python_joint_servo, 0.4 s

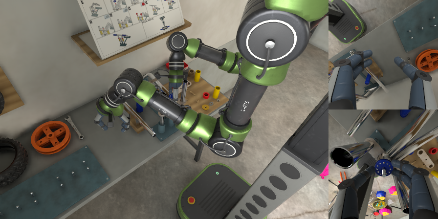R joints -39 14 92 42 -109 93, 395 121 212, 1 0 -100, 75 -66 0, 35, tips 0 -26 145, 12 26 147, -12 25 147. L joints 25 -6 121 -16 -77 -157, 420 413 233, 0 0 -100, 64 77 0, 49, tips 0 34 146, 12 -32 147, -12 -32 146. Torso joints 795. Base. Camera -62 656 960, 44 -46 -77, -69 -72 4
right.servo_j([-0.677, 0.250, 1.609, 0.731, -1.897, 1.620])
right.gripper.move(0.035)
right.move_thumb(0.000, -0.026, 0.145)
right.move_index(0.012, 0.026, 0.147)
right.move_middle(-0.012, 0.025, 0.147)
left.servo_j([0.442, -0.113, 2.106, -0.275, -1.347, -2.738])
left.gripper.move(0.049)
left.move_thumb(0.000, 0.034, 0.146)
left.move_index(0.012, -0.032, 0.147)
left.move_middle(-0.012, -0.032, 0.146)
torso.move(0.795)
base.move(0.000, 0.000, 0.000)

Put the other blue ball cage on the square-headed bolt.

right.servo_j([-0.677, 0.248, 1.604, 0.730, -1.890, 1.614])
right.gripper.move(0.044)
right.move_thumb(0.000, -0.032, 0.146)
right.move_index(0.012, 0.031, 0.147)
right.move_middle(-0.012, 0.031, 0.147)
left.move_index(0.012, -0.033, 0.147)
left.move_middle(-0.012, -0.033, 0.146)
